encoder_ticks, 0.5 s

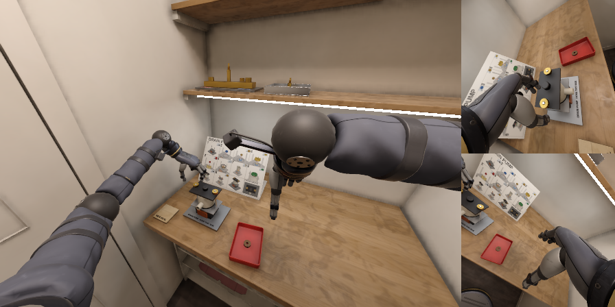R joints 116 15 -84 111 81 -96 95, 440 34 382, 0 0 -100, 100 0 0, 96, tips 15 -12 123, 21 106 124, 4 106 125, -13 107 122, -28 104 102. L joints 61 51 -33 61 90 -92 -62, 598 411 212, 0 0 -100, -45 90 0, 62, tips 15 -9 124, 24 -87 125, 6 -85 125, -10 -40 66, -21 -39 60. Torso joints 774. Base. Camera 135 33 653, 81 33 -48, 38 -93 0
3367,2215,1088,3310,2969,952,3132,96,15,-12,123,21,106,124,4,106,125,-13,107,122,-28,104,102,2738,2623,1673,2743,3074,1003,1345,62,15,-9,124,24,-87,125,6,-85,125,-10,-40,66,-21,-39,60,774,0,0,2048

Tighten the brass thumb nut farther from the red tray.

3367,2214,1088,3310,2970,951,3132,96,15,-12,123,21,106,124,4,106,125,-13,107,122,-28,104,102,2637,2761,1705,2962,3077,1127,1633,60,15,-10,124,24,-85,125,6,-85,125,-10,-40,66,-21,-39,60,774,0,0,2048
